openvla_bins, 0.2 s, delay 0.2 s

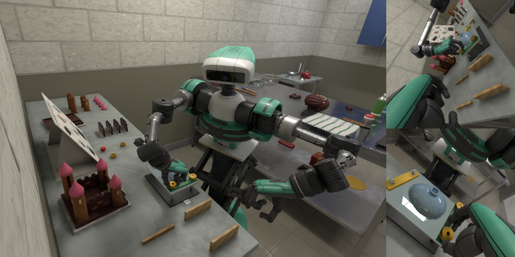R -78 206 835, -8 89 45, 72 -26 64, 23, tips 14 30 124, 24 68 126, 6 68 125, -10 40 64, -21 39 58. L 165 235 611, -41 89 19, 79 45 -41, 16, tips 17 -26 107, 17 -69 108, 6 -44 74, -10 -40 66, -21 -39 60. Base. Camera 658, 7 -89 -45

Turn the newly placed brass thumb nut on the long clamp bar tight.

128 128 129 121 203 166 18 128 129 128 128 127 128 128 127 128 128 128 127 128 128 127 128 128 128 128 128 128 41 128 128 128 128 128 128 128 128 128 128 128 128 128 128 128 128 128 128
